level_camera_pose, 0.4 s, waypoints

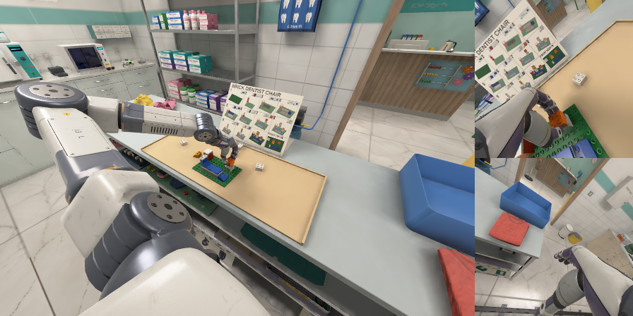R 537 211 -280, 0 100 0, 78 0 62, 96, tips 15 -12 123, 21 106 124, 4 106 125, -13 107 122, -28 104 102. L -34 448 538, -1 100 -1, -61 -1 -79, 25, tips 15 -27 124, 23 -67 125, 6 -67 125, -10 -42 56, -22 -42 51. Base. Head 52 39. Camera 518, 0 63 78, 100 0 0
R634553180500600500578500562096t500500500i500500500m500500500r500500500l500500500 L491612385499600499439499421025t500500500i500500500m500500500r500500500l500500500 B500500500 E500500

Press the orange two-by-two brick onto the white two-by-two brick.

L492613385499600500442500418011t503467487i498518494m499517493
